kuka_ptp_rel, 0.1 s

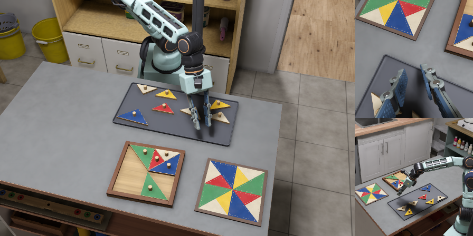R joints 54 33 96 108 131 -54 30, 523 176 85, 43 20 -88, 45 -89 2, 29. Torso joints 137. Camera 1375 163 1074, -66 -6 -75, -8 100 -1

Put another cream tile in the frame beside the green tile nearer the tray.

PTP_REL {A1 0.62, A2 0.74, A3 2.64, A4 2.05, A5 0.32, A6 -0.03, A7 -1.59}
